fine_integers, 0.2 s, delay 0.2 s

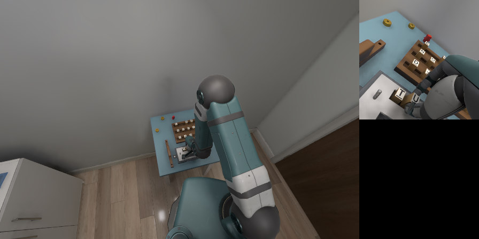R 367 230 51, -5 8 -100, 89 45 0, 5, tips 16 33 124, 17 61 126, 7 45 63. Base. Head 14 56. Camera 9 191 899, 54 14 -83, 25 -97 0
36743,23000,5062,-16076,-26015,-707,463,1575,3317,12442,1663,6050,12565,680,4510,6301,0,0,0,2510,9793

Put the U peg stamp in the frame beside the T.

36533,23430,3900,-15925,-26106,-700,0,1705,4640,12029,1797,4603,12061,678,4520,6305,1,0,0,2517,9793
